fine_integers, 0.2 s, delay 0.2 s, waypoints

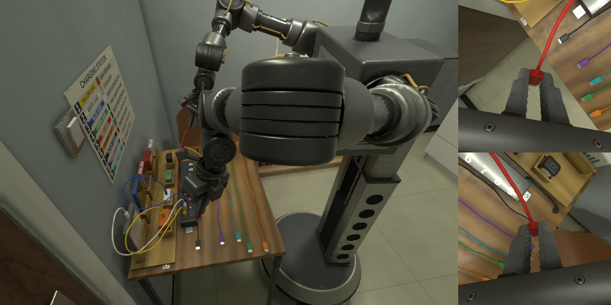R 588 -113 219, 35 -4 -94, 83 -45 33, 11. L 513 319 231, 31 14 -94, -64 -70 -32, 15. Base. Camera 405 686 728, 4 -77 -63, -100 -2 -4
58802,-11333,21916,24746,15036,4202,1074,51274,31875,23130,-26582,10733,-3472,1474,0,0,0

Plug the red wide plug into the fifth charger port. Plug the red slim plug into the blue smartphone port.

66376,-4048,25180,26702,11424,8339,0,58934,34813,27064,-27585,6282,-8046,0,-2,0,14
